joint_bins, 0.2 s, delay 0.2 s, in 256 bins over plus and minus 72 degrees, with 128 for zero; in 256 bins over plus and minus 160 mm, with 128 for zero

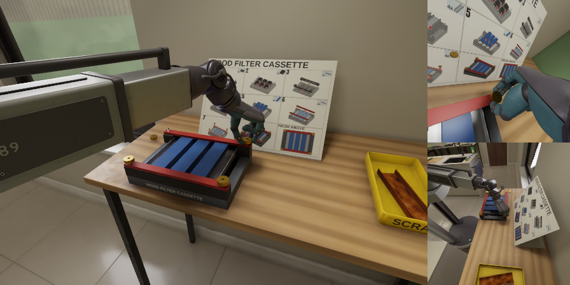R joints 30 86 127 -22 -55 40, 638 -397 84, 1 1 -100, 46 -89 0, 20, tips 15 30 121, 24 65 123, 6 66 123, -8 29 65, -17 30 57. Torso joints 710. Base. Camera 35 -387 425, 86 13 -50, 11 -99 -6

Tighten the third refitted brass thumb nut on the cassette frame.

125 128 155 124 106 159 13 128 128 128 128 128 128 128 128 128 128 128 128 128 128 128 128 128 128 128
